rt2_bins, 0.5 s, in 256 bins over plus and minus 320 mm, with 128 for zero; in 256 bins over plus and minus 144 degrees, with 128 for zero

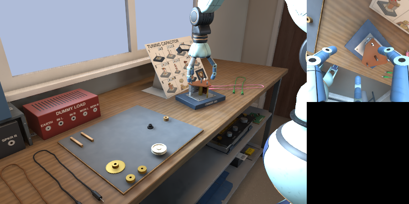R 447 -164 947, 0 0 -100, -2 -100 0, 110, tips 0 -64 147, 54 31 146, -54 31 146. Base. Camera -57 641 1234, 64 -65 -40, -72 -69 -3

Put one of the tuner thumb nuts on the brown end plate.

0 113 181 122 128 128 149 123 128 133 128 122 125 128 134 124 128 128 128 128
